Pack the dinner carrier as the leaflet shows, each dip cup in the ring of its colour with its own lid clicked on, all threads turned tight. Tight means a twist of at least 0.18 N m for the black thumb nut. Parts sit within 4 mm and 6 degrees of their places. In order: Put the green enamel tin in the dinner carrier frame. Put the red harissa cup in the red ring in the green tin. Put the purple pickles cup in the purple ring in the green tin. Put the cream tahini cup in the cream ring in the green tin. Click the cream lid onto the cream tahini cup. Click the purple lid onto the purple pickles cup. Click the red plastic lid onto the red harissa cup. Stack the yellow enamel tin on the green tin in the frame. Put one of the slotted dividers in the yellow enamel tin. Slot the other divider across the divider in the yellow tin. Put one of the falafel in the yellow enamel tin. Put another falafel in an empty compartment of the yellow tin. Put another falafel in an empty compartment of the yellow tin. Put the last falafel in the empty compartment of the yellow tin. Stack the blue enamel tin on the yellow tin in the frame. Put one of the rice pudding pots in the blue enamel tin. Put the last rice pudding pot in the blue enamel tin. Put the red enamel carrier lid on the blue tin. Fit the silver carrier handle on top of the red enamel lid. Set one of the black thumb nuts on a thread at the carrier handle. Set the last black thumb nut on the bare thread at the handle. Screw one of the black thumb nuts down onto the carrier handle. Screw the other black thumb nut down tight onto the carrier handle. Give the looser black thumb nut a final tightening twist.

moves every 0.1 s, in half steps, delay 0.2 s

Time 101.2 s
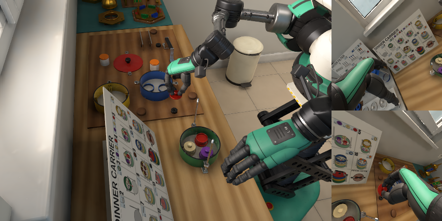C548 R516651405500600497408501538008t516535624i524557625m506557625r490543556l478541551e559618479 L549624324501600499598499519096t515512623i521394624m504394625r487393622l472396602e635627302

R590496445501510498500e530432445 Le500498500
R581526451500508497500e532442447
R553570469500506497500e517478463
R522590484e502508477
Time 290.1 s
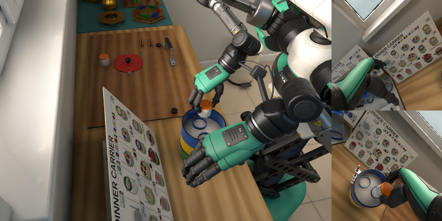C548 R536652391501600498407500464035t516521625i524571625m506571625r490542556l478542551e543604487 L529624322501600500598499519096t515512623i521394624m504394625r487393622l472396602e616626300

R496514499506500512500e504486488
R497532498510500520500e502488477
R498544496511500523500
R504550495510500520500
R504542498508500516500
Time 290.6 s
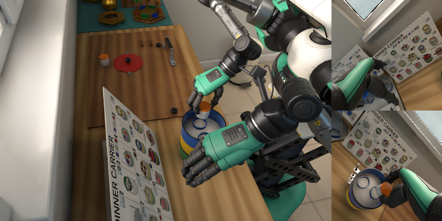C548 R534655391494600501407495464035t516521625i524571625m506571625r490542556l478542551e543602484 L529624323501600499598499519096t515512623i521394624m504394625r487393622l472396602e616626300

R503528500
R503516500
R506506499
R508504499
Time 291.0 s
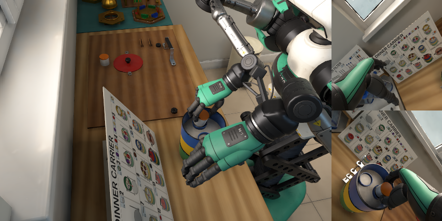C548 R535664391483598507408486463035t516521625i524571625m506571625r490542556l478542551e543604479 L529624322501600500598499519096t515512623i521394624m504394625r487393622l472396602e616626300

R507500498
R504500498
R500502500496500495500
R496504502494500488500
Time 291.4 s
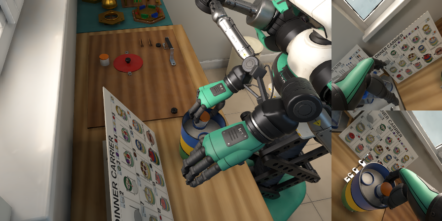C548 R536665390483598507408486463035t516521625i524571625m506571625r490542556l478542551e543604478 L529624323501600499598499519096t515512623i521394624m504394625r487393622l472396602e616626300

R492504504491500478500
R490504507487500473500
R490504507488500479500
R492504504492500487500
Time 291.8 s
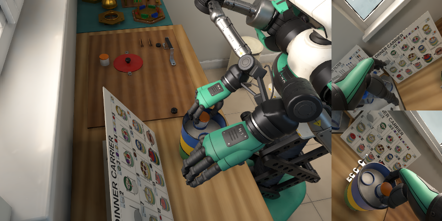C548 R535666390488599505407490464035t516521625i524571625m506571625r490542556l478542551e542606481 L529624322501600500598499519096t515512623i521394624m504394625r487393622l472396602e616626300

Re500500510
hold
hold
hold
